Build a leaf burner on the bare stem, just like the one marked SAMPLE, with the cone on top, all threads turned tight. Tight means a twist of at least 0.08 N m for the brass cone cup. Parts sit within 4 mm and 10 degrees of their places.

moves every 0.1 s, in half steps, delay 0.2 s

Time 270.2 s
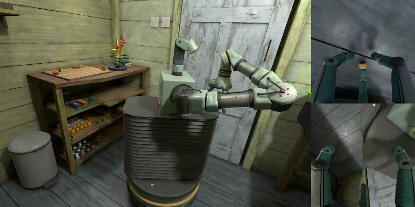C523 R588579449500600500499500600142t500418647i571541647m429541647e620547393 L572772578500600500594500535046t500531647i527485647m473484647e558645586

hold
L498494503
L498484499
L498472499
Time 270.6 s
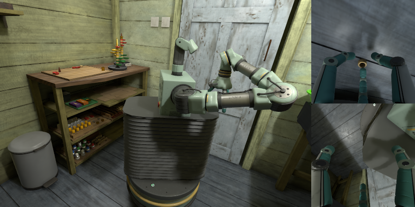C523 R588579449500600500499500600142t500418647i571541647m429541647e620547393 L572772581500600500594500535046t500531647i527485647m473484647e560644586

L500460500
L500458500
L500468500
hold
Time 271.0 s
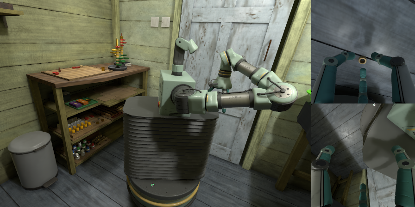C523 R588579449500600500499500600142t500418647i571541647m429541647e620547393 L572768581500600500594500535046t500531647i527485647m473484647e559641591

hold
hold
L497510486t500497500i498501500m503502500
L492524476t500496499i495502498m505503498
L491540473t500498500i498501500m502502500
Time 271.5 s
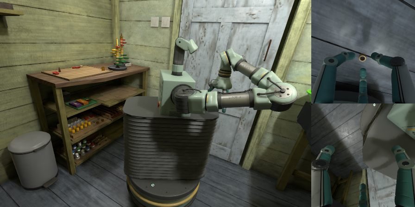C523 R588579449500600500499500600142t500418647i571541647m429541647e620547393 L572765581500600500594500535046t500531647i527485647m473484647e558638595

L493544481t500497499i495502499m504503499
L495542490t500501501i501499501m499499501
L498534496t500500501m499499500
L502518501i502499501
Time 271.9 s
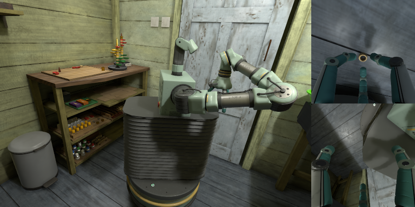C523 R588579449500600500499500600142t500418647i571541647m429541647e620547393 L571771577500600500594500535039t500528646i523486646m476487646e558644587

L504506501i501500500
hold
L500498500t500501499
hold
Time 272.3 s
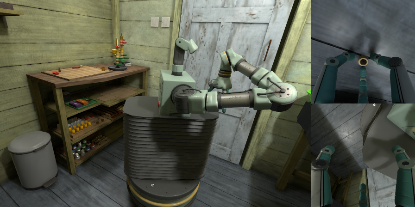C523 R588579449500600500499500600142t500418647i571541647m429541647e620547393 L571776576500600500594500535040t500528647i524486647m476486646e559648581

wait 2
L500500500
Li501501501
hold
Lm501500501
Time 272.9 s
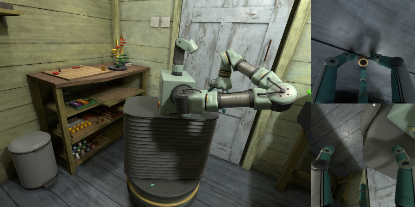C523 R588579448500600500499500600142t500418647i571541647m429541647e620547393 L571776576500600500594500535040t500528646i524486646m475486646e559648580

Li502501501
hold
Lt500497500i498503500m503502500
Lt500496500i496503500m504503500
hold
Lt500496501i496503500m505503500
Lt500496501i495503500
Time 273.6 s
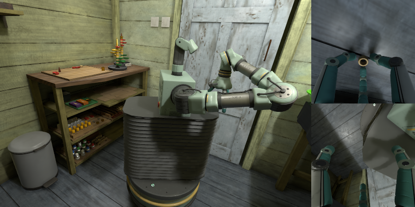C523 R588579448500600500499500600142t500418647i571541647m429541647e620547393 L571776576500600500594500535039t500527646i524486646m476486647e559648580

Lt500496500m506503499
Lt500494500i494503499m507503499
Lt500494500i494504499
Lt500495500m505502500
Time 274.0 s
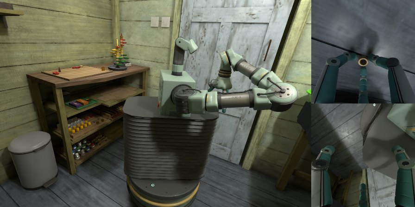C523 R588579448500600500499500600142t500418647i571541647m429541647e620547393 L571776577500600500594500535034t500521647i523487647m476487648e559648581

Lt500494500m504502500
Lt500494500i495505500m504503500
Lt500499499m500501499
Lt500497498i496505498m505504498
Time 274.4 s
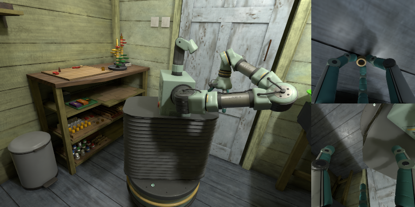C523 R588579448500600500499500600142t500418647i571541647m429541647e620547393 L571776577500600500593500535025t500517647i520486647m483490647e559648581

Lt500493496i492507495m509506495
Lt500489495i489508494m514507493
Lt500491496m513506494
Lm510504496
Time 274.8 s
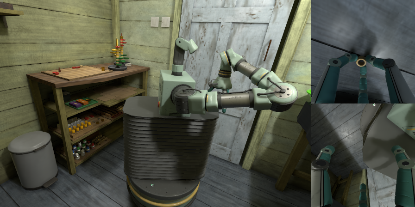C523 R588579448500600500499500600142t500418647i571541647m429541647e620547393 L571776577500600500593500535022t500515647i520487647m483491647e559648581

Li487507495m509503496
hold
Lm510503496
hold
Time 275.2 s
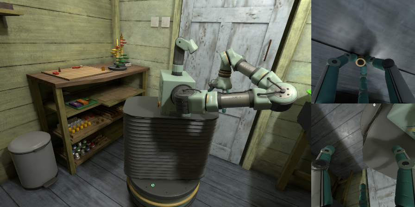C523 R588579448500600500499500600142t500418647i571541647m429541647e620547393 L571776577500600500594500535019t500513646i520487646m486493646e559648580

hold
L499482494m510502496
L500462493e492470549
L499432497
L509414494
L533408479500502500500i487509494m510501496
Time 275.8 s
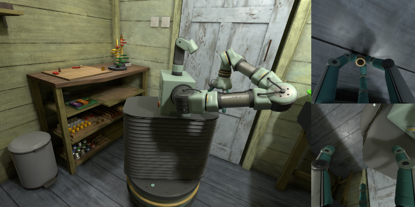C523 R588579448500600500499500600142t500418647i571541647m429541647e620547393 L571775576500600500594500535019t500513646i520486647m486493646e558646584

L559416457500504500500
L581432438500506500500
L590446432500508500500e569482490
L596454429500510500500
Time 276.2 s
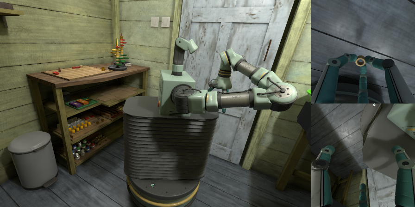C523 R588579449500600500499500600142t500418647i571541647m429541647e620547393 L576758573500600500594500534019t500513646i520486647m486492646e559636597

L598456428500510500500
L594456423499510502500
L590456418499510502500
L584458412500510500500
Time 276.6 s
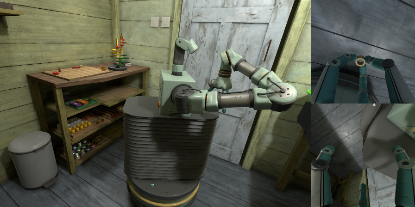C523 R588579449500600500499500600142t500418647i571541647m429541647e620547393 L593749560501600500596499529019t500513646i520486647m486492646e571633594

L578460406500510500500t501494497m510500496e572496442
L570462400500510500500e570496436
L565462397500510500500
L554464392500510500500
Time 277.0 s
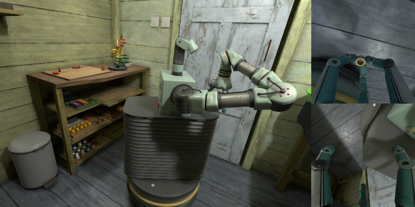C523 R588579449500600500499500600142t500418647i571541647m429541647e620547393 L607743546500600500597500524019t500513646i520486647m486492646e584632586

L550466387500510500500
L542468384500510500500
L539470382501510498500
L531472384
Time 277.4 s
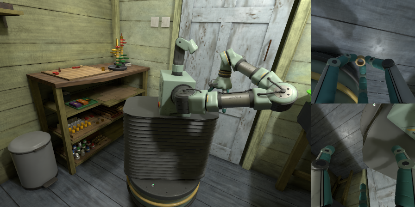C523 R588579448500600500499500600142t500418647i571541647m429541647e620547393 L620736524500600500599500516019t500513646i520486647m487492646e595632572

L525474392500506500500t501495498i486508494m509501497
L519478409
L515482429
L510488456
